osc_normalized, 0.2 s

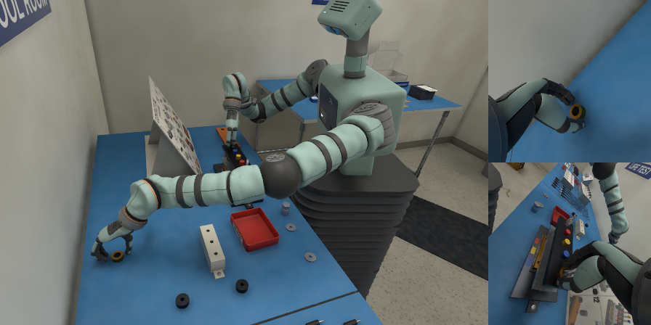R 421 -21 125, 0 -1 -100, 14 99 -1, 19, tips 12 22 105, 18 53 105, 3 54 106. L 710 381 19, -1 0 -100, -96 -29 1, 38, tips 12 -14 105, 20 -64 105, 6 -65 105. Base. Camera 464 888 619, -8 -84 -53, -100 5 7

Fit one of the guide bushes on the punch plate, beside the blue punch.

[0.000, 0.006, -0.017, 0.000, 0.000, 0.000, 0.88, 0.000, 0.000, 0.000, 0.000, 0.000, 0.000, 0.000, 0.000, 0.000, -0.001, 0.003, -0.029, 0.000, 0.000, 0.000, 0.06, 0.000, 0.000, 0.000, 0.000, 0.000, 0.000, 0.000, 0.000, 0.000, 0.000, 0.000, 0.000]
